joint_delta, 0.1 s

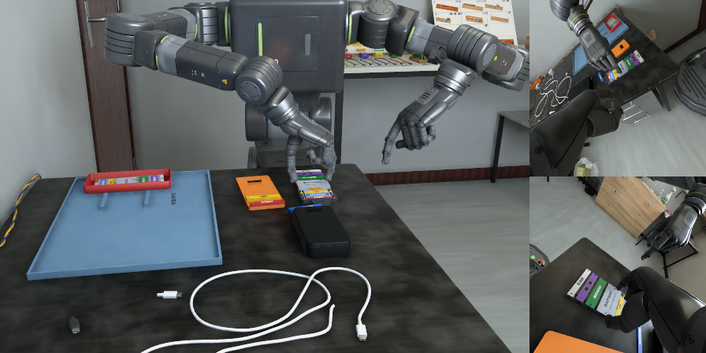R joints 101 20 -102 90 114 -48 -41, 468 58 781, 0 0 -100, -16 99 0, 35, tips 15 12 124, 15 80 125, 6 44 74, -10 40 66, -21 39 60. L joints 65 62 -47 107 95 -80 -35, 464 265 822, -3 11 -99, -29 95 11, 0, tips 33 -77 94, 28 -109 121, 6 -41 64, -10 -37 59, -22 -37 55. Torso joints 170. Base. Camera 1502 31 1161, -94 -6 -35, -6 100 -1

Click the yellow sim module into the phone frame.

R498531520467536452430499t500501500i500500500m500500499r500501499l500500500 L501500500501500499501500t500500500i500500500m500500500r500500501l500500500 B500500500
